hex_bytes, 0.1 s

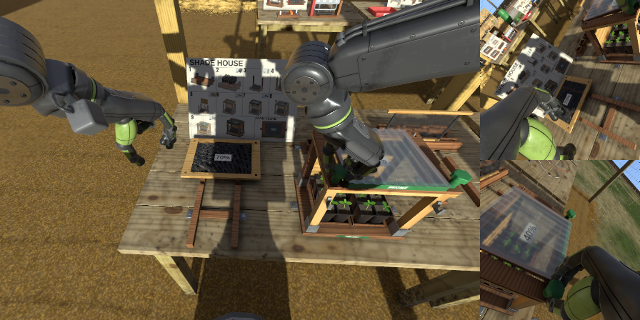R 200 336 276, 1 100 -2, 98 -1 -18, 21, tips 16 27 124, 24 63 126, 6 62 125, -10 42 56, -22 42 51. L -161 291 288, -3 100 2, -62 0 -79, 44, tips 16 -17 124, 24 -76 125, 6 -76 125, -10 -40 66, -21 -39 60. Base. Head 2 48. Camera 608, 0 74 67, 100 0 0

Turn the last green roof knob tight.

800800800800800800C337F97BD80880782F8088018288088008008008008008008008008008008008008A8800800800800800800800800800800800800800800800800800800800800
